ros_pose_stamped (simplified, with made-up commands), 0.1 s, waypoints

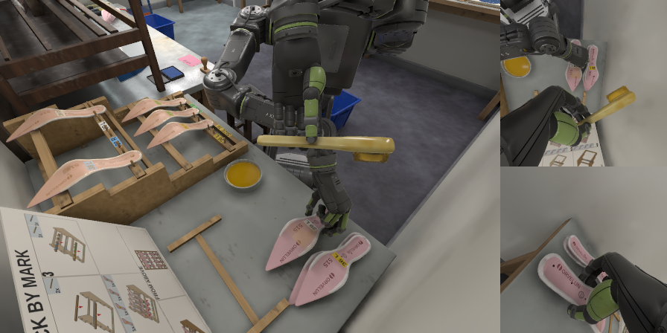R 591 77 842, 32 -24 -92, 59 81 -1, 44, tips 18 11 125, 21 70 125, 4 70 124, -10 40 66, -22 39 60. L 651 5 1157, 92 18 -35, 38 -12 92, 4, tips 14 -41 122, 22 -58 126, 4 -61 125, -13 -59 122, -28 -65 110. Base. Camera 924 -16 1387, -65 -16 -75, -23 97 -1
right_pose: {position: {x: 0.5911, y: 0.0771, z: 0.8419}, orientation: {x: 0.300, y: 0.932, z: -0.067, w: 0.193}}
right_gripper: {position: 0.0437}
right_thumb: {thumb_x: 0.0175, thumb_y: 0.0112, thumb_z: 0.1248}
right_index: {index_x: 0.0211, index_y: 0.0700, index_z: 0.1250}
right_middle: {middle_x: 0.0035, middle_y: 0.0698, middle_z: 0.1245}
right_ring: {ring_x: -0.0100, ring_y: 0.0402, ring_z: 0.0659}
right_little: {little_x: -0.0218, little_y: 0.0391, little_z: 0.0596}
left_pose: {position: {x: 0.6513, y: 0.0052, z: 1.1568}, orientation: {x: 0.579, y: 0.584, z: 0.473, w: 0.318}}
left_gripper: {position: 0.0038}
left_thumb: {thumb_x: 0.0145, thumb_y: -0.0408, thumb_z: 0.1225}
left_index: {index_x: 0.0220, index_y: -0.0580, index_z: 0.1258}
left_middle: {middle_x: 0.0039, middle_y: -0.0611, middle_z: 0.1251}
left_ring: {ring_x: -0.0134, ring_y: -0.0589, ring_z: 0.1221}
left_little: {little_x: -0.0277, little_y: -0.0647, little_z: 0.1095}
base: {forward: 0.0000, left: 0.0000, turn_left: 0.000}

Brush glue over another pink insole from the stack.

right_pose: {position: {x: 0.5906, y: 0.0754, z: 0.8421}, orientation: {x: 0.300, y: 0.932, z: -0.068, w: 0.193}}
right_gripper: {position: 0.0288}
right_thumb: {thumb_x: 0.0173, thumb_y: 0.0217, thumb_z: 0.1244}
right_index: {index_x: 0.0210, index_y: 0.0656, index_z: 0.1242}
right_middle: {middle_x: 0.0039, middle_y: 0.0632, middle_z: 0.1228}
right_ring: {ring_x: -0.0100, ring_y: 0.0402, ring_z: 0.0660}
right_little: {little_x: -0.0215, little_y: 0.0391, little_z: 0.0597}
left_pose: {position: {x: 0.6512, y: 0.0051, z: 1.1568}, orientation: {x: 0.579, y: 0.584, z: 0.473, w: 0.318}}
left_gripper: {position: 0.0000}
left_thumb: {thumb_x: 0.0190, thumb_y: -0.0595, thumb_z: 0.1141}
left_index: {index_x: 0.0204, index_y: -0.0439, index_z: 0.1204}
left_ring: {ring_x: -0.0128, ring_y: -0.0556, ring_z: 0.1211}
left_little: {little_x: -0.0276, little_y: -0.0646, little_z: 0.1095}
base: {forward: 0.0005, left: 0.0002, turn_left: 0.000}
